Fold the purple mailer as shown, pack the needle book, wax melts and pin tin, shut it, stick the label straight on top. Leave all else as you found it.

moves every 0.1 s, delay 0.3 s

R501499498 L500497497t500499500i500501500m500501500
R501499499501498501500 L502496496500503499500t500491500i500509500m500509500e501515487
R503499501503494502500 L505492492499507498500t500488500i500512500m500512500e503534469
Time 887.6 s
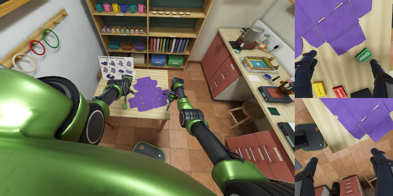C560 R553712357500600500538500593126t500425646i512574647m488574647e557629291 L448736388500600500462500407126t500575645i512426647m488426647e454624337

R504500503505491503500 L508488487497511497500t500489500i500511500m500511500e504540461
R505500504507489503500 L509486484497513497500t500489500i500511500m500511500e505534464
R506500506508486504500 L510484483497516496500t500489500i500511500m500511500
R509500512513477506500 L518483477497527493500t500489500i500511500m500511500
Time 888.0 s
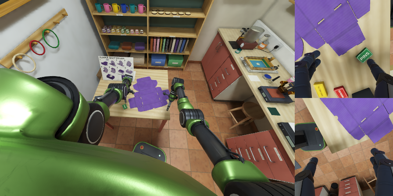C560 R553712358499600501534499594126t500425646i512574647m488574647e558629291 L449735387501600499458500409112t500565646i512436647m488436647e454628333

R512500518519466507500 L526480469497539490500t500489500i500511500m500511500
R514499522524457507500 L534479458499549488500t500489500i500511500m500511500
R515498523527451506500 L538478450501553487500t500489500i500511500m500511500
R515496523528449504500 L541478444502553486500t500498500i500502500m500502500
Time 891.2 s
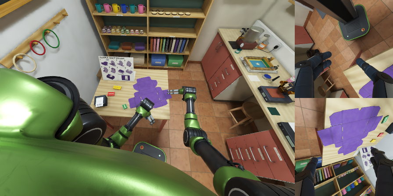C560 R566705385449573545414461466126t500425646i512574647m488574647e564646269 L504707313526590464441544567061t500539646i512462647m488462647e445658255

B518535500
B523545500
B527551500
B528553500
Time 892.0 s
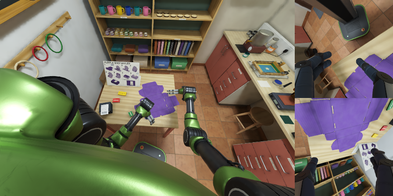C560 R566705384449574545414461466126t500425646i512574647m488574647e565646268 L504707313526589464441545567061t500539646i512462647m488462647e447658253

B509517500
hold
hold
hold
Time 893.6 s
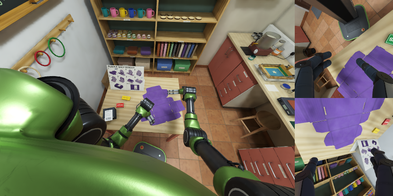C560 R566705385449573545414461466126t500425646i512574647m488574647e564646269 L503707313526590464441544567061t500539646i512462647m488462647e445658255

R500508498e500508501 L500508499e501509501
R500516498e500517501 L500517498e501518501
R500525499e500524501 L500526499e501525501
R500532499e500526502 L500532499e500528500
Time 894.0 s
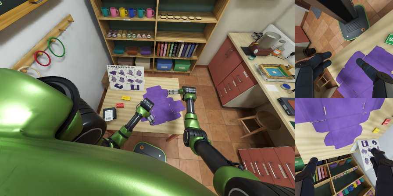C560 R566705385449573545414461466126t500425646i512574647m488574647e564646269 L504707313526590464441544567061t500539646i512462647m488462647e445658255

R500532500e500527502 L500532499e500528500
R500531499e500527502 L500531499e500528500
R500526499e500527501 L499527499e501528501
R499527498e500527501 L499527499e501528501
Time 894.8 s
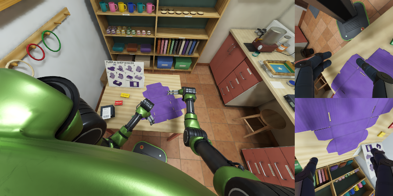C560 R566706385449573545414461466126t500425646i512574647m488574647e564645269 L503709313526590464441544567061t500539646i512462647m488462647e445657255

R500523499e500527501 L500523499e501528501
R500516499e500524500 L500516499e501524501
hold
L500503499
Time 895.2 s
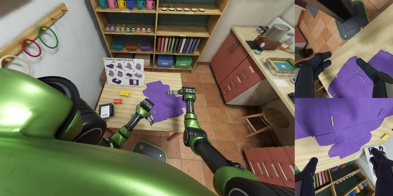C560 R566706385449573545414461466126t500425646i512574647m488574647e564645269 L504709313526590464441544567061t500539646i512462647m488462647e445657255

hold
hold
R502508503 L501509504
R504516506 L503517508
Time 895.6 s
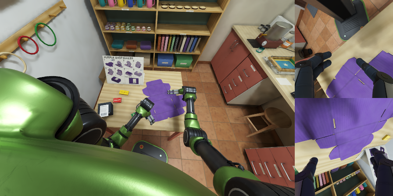C560 R566704385449573545414461466126t500425646i512574647m488574647e564646269 L504707313526590464441544567061t500539646i512462647m488462647e445658255

R504525507 L504526510
R503530504 L504531509
R501530501 L502531506
R500527498 L501528503
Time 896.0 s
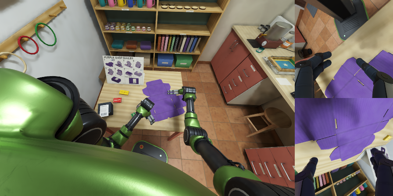C560 R567707387449573545414461466126t500425646i512574647m488574647e564645271 L504710315526589464441544567061t500539646i512462647m488462647e446658256

R499522497 L501523501
R499517497 L501519500
R499511497 L500512500
L500507500
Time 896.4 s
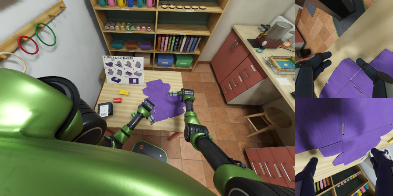C560 R567717387449573545415461466126t500425646i512574647m488574647e565643274 L505720317526589463441545567061t500539646i512462647m488462647e447658257

R499506498
Lt500504501
Lt500505501
Lt500506501
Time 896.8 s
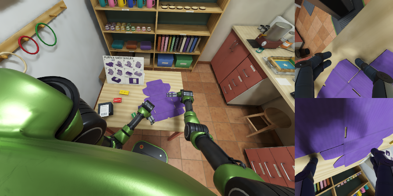C560 R567720388450573546414463465126t500425646i512574647m488574647e566642277 L505723318526590465441543568057t500536645i512462647m488462647e448658259

R499505497t500498499 Lt500507501
R499503494 L502502503t500508501
R500502489 L502501508t500509501
R504501481 L499501515499501498500t500510502
R508501474498501502500 L494501520t500511502
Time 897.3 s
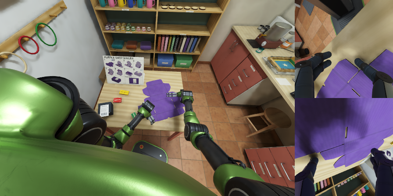C560 R567720388451573546414464465126t500426646i512574647m488574647e566642276 L505723319525590465440543568056t500535645i512462647m488462647e449658259

R514501468496501501500 L488501525
R518501463494501500500 L484501529501500499500t500512501
R520501457492501499500 L482502535501500498500t500513501
R520502451491501498500 L483502541502500498500
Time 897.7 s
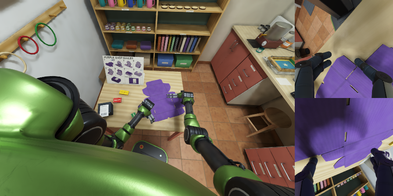C560 R568719383450573546414463465126t500425645i512574647m488574647e565645271 L505722322526590464441544568056t500535645i512462647m488462647e450659260

R518502447491501497500 L485502546502500498500t500513500
R515502444490501497500t500501501 L488503548502500497500t500514500
R511502443490501497500 L492503549503500496500
R506502442489501497500 L496503549503500496500
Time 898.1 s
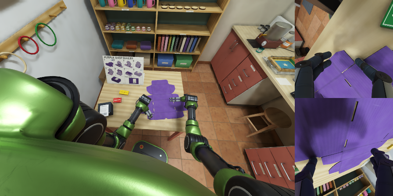C560 R574719371452577542413463468126t500424645i512574647m488574647e565651261 L500722333528590465442545568058t500536646i512462647m488462647e453659265

R502502442489502497500 L501503550504500495500t500514500
R497502442490502497500 L506503550505501494500
R492502443490501498500 L511503549505501493500
R487502444491501498500 L515503548506500492500t500514500
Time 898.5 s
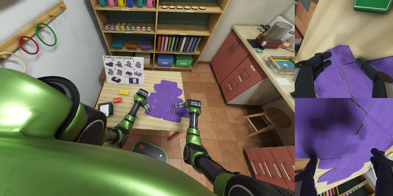C560 R579720352457584534410464473126t500424646i512574647m488574647e562656245 L497722350531589468443544569059t500538646i512462647m488462647e458658278

R483502445491501498500 L520504546506500491500
R479502446492501498500t500501500 L524504544507500490500
R475502448492501498500t500501500 L528504541507500490500
R471502450493501499500 L532505538507500489500
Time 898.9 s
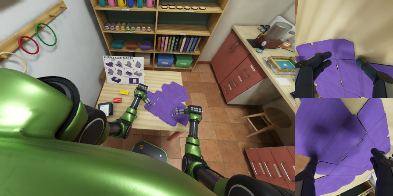C560 R577720334461588527409466478126t500425646i512574647m488574647e558658231 L501722366537589473447544572061t500539645i512462647m488462647e462655289

R467502453494500499500 L537505535507500489500
R464502456495500500500 L541506532507501489500
R461502459495500500500 L544506528508501489500t500510501
R458501462496501500500 L547506524508501488500
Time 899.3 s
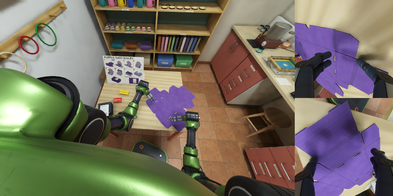C560 R571720320464591521407467481126t500425645i512574647m488574647e555659221 L509722378545587479450543575062t500541645i512462647m488462647e464653296

R456501466496501500500t500502501 L550507520507500488500t500509501
R454501470 L553507516506500489500t500508501
R452501475 L555507511505501490500t500507501
R451501479498500501500 L557507506505501490500t500505501
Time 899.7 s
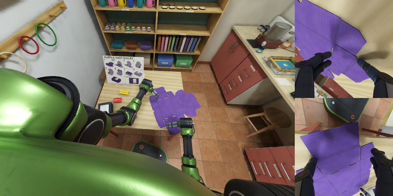C560 R559720307466592517407468483126t500424645i512574647m488574647e555658209 L522722389554583487456541580064t500542645i512462647m488462647e469649304

R449501484 L558507502504501491500
R448501489t500502501 L559507498503501492500t500503501
R448501495 L558507494502501494500t500502501
R449501499 L555507491t500501501
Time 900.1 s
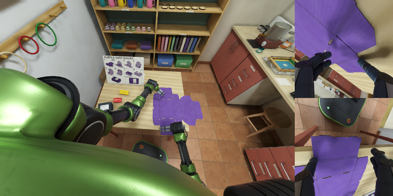C560 R544720299467593516406469484126t500425645i512574647m488574647e559656202 L539722394562578494460539583065t500544646i512462647m488462647e475645310

R454501503 L549506488t500501500
R460501505t500503501 L542506486t500501500
R468501505 L533506486t500501500
R475501504 L525505487t500500501
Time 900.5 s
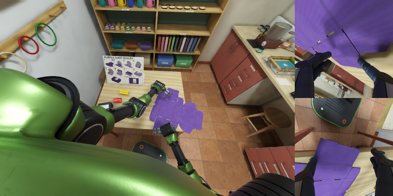C560 R528721296467593515406469484126t500424645i512574647m488574647e564657206 L557722395567574498462537585064t500543646i512462647m488462647e484639314

R485501502 L515505490
R492500501t500504502 L508504492t500500501
R498495498 L501499496
R501488495t500504502 L498491499t500500501
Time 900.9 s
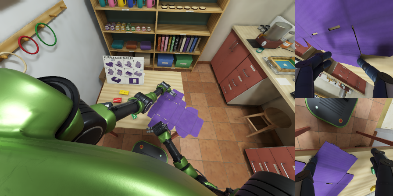C560 R516720298467593515406470484126t500424645i512574647m488574647e562658213 L569722392568573498463537585062t500541646i512462647m488462647e493632318

R502477490 L497480504t500499500
R502470488t500499500 L497470508
R500474489t500498499 L497473507
R500485493t500498499 L498483503t500499499
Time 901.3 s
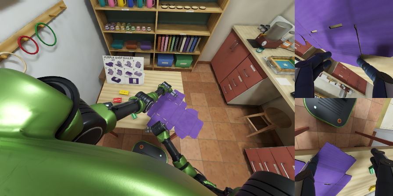C560 R515718297466593515406468485126t500427647i512574647m488574647e562658212 L570722391568574497463538585062t500541646i512462647m488462647e492633316

hold
hold
hold
hold
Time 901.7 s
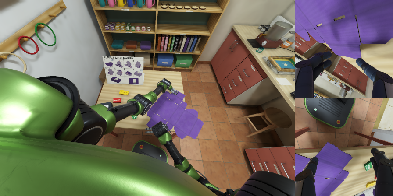C560 R515711294466593515407468484126t500426646i512574647m488574647e564657210 L569714393568573496463538585061t500539646i512462647m488462647e490635315

hold
hold
R499500499
L499499499
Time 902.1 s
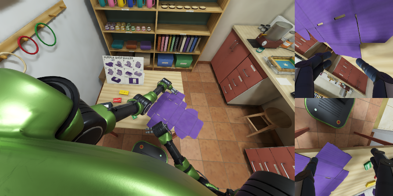C560 R515711294466593514407468484126t500425646i512574647m488574647e564657210 L569714393568573496463539585060t500539645i512462647m488462647e490635315

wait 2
R511499506501500501500 L488497492498500501500
R524497514502500502500 L475495484497500502500
R542494525504501504500 L457494472495500504500
R556492532505501505500 L444492464493500505500
R566490538507501506500 L435490458492500506500
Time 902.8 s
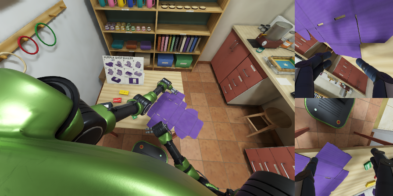C560 R517711295465593515407467484126t500425646i512574647m488574647e563657209 L567714392568574495463539584060t500539645i512462647m488462647e487638312

R571489540507502506500 L431489455491500506500
R573489543508502506500 L432490453491500506500
R571490544508502505500 L435491451491500506500
R564491547508502505500 L443492449491501506500
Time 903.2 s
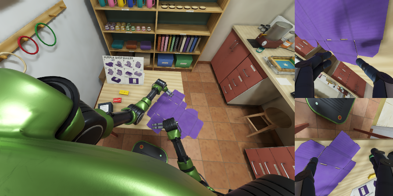C560 R531709304460590518409463483126t500425646i512574647m488574647e560657208 L553712383564576491461542582060t500539645i512462647m488462647e477648302

R555492550508502505500 L452493446491501506500
R543493555507502505500 L465495441490501506500
R531495559507502505500 L477497437490500507500
R517497564507502505500 L491499433491500507500
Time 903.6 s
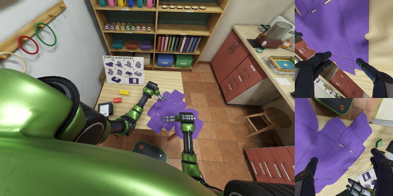C560 R554706319454585526411457482126t500425646i512574647m488574647e555658215 L532709368559579485457547578060t500539645i512462647m488462647e465655287

R505498568507502506500 L503500430491500506500
R492500572507501506500 L514501426491501506500
R482501576507501506500 L523502423491501506500
R475502578507502505500 L528503422492500506500
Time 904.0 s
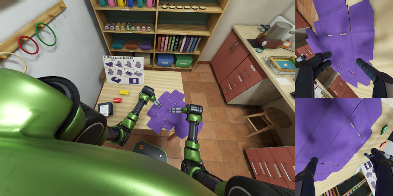C560 R565704338449579533414453480126t500425646i512574647m488574647e558658232 L523708349553581477454551573060t500539645i512462647m488462647e458658274

R472502579507502505500 L530504421492500506500
R471502579507502506500 L530505421492500505500
R471502577507502506500 L530505423492500505500
R475505567506502505500 L526508432492500504500
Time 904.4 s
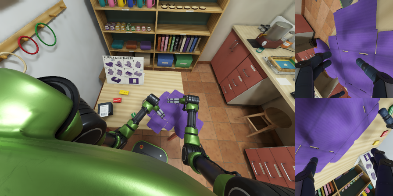C560 R561705362444573539417449477126t500425646i512574647m488574647e561654251 L529708325547583469450554568060t500539645i512462647m488462647e454659265

R479510553505501504500 L521512446493501504500
R486518532 L514520466
R492526515502501501500 L508527482
R496527503 L503528493
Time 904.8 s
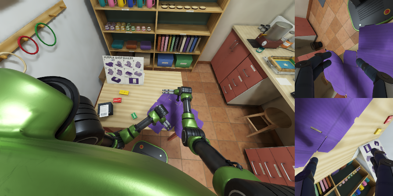C560 R551706389440566546421445475126t500425646i512574647m488574647e561641277 L539710298542582462447556563060t500539645i512462647m488462647e451659263

R499524498 L500524499
R503515495 L497516502
R507507494 L493508504
R512504489t500499499 L487503506
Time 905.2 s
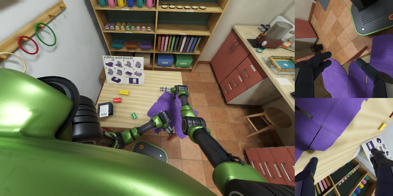C560 R549713395439564547422444474126t500425646i512574647m488574647e561636284 L542717292540582459446557562060t500539645i512462647m488462647e452659264

R518503485 L480501508
R524502481t500496498 L472501510t500502501
R530502477t500494498 L466500512t500503501
R535502472499500500500 L459501515t500504501
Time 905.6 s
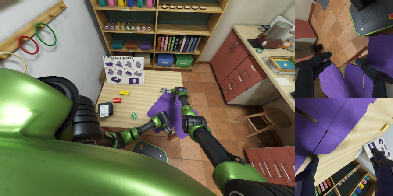C560 R551716394439563548421445474126t500428647i512574647m488574647e562636284 L540721293541582459446557562059t500537645i512462647m488462647e451659264

R537502467498500499500t500493498 L455500518t500505500
R537503463496500498500 L453501522t500506500
R536503459495499497500t500494497 L455501526
R533504456494499497500 L457501530t500506500
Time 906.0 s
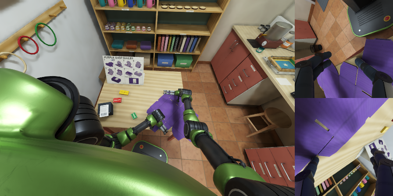C560 R559716389440564548421445473126t500427646i512574647m488574647e565641277 L530721297541582459446558562058t500536646i512462647m488462647e446658260

R529504453493499496500 L460501534
R525504451492499495500 L463501536t500507501
R521504448491499494500t500497498 L466501538
R516504445490499494500 L469501540501500500500
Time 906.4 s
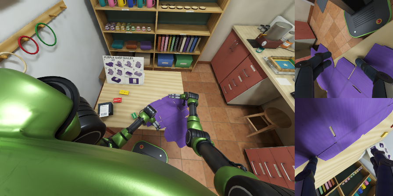C560 R571716378442567546419447474126t500424645i512574647m488574647e568647267 L516721306541582459447558562059t500537645i512462647m488462647e444658255

R511505442490499494500t500499499 L472501541t500508501
R506504440490499493500 L476501540
R501504440490498493500t500500501 L480502539502500500500
R498504445491499494500t500501501 L485502535t500509500
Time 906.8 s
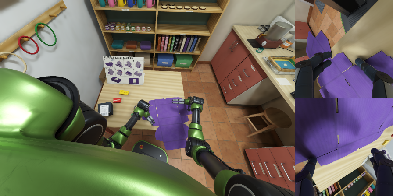C560 R579717360447576539415452478126t500422644i512574647m488574647e566654252 L504721319541582459447558562059t500537646i512462647m488462647e449658257

R496503452492499496500t500502501 L489502531502500499500
R495503461494499497500 L493501525t500510500
R495503471495499498500t500502501 L496501519
R496502481t500502501 L498501512t500510500
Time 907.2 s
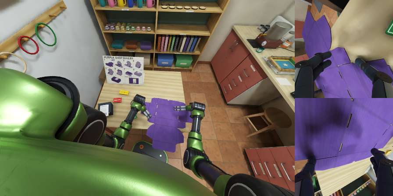C560 R580718344453582532412457480126t500422644i512574647m488574647e562657242 L498721330542582460447557562058t500537646i512462647m488462647e452659262

R498501489 L499501506501500500500t500510500
R500495496t500502501 L498496500t500510500
R503488500 L495488497t500510500
R507477503500501502500 L492478494500500500500
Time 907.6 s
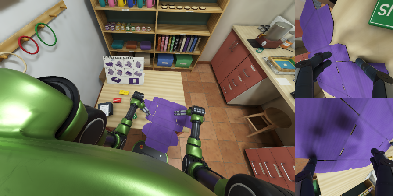C560 R579719334456586527410460481126t500424645i512574647m488574647e559658234 L497721337542582461447557563060t500538645i512462647m488462647e454659267

R509469504 L490470494t500501500
R508474502501500501500t500499500 L492474495t500494500
Lt500492500
L498494498499500500500
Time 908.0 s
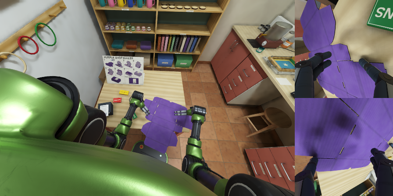C560 R580716334456586526411459482126t500426646i512574647m488574647e560658234 L495718336542582461447557563068t500547645i512462647m488462647e453659265

hold
hold
hold
hold
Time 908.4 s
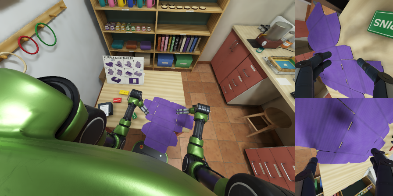C560 R582710335455585527411459482126t500425646i512574647m488574647e560658236 L493712335542582461447557563062t500541645i512462647m488462647e453659264

hold
R499497499 L500497499
R499490499e500491501 L500491499e500491501
R500481499e500482501 L500481499e500482501
R500473499e500474501 L500473499e500475501
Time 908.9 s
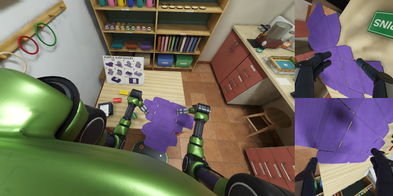C560 R582709335455585527411458482126t500425646i512574647m488574647e560658236 L493712335542582461447557563061t500540645i512462647m488462647e453659264

R500468499e501472501 L500468499e500472501
R500467499e501472501 L500467499e500472501
R500471499e500472501 L500471499e500472501
R500479499e500474501 L500479499e500474501
